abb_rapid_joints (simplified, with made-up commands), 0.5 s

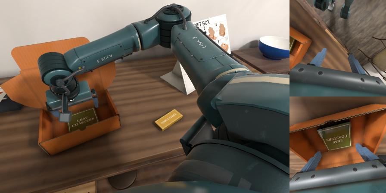R joints 101 34 -106 107 -103 79 -88, 492 -134 81, 31 -10 -95, 30 95 0, 110. L joints 94 40 -84 106 -81 97 -109, 427 146 137, -6 -2 -100, -9 100 -2, 70. Torso joints 333. Base. Head -45 42. Camera 89 -59 448, 52 -52 -67, -71 -71 0
T_ROB_R: MoveAbsJ [101.3,33.9,-105.7,107.0,-103.0,78.5,-87.6], v10, fine, tool0;
T_ROB_R: g_MoveTo 110.0;
T_ROB_L: MoveAbsJ [93.8,40.3,-84.4,105.5,-81.4,97.1,-108.9], v10, fine, tool0;
T_ROB_L: g_MoveTo 70.0;
Set_torso [333.2];
Set_base [0.0,0.0,0.0];
Set_head [-45.0,42.1];

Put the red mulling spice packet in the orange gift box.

T_ROB_R: MoveAbsJ [109.6,55.1,-102.4,122.8,-95.1,85.1,-75.6], v300, fine, tool0;
Set_base [0.0,-0.1,0.0];
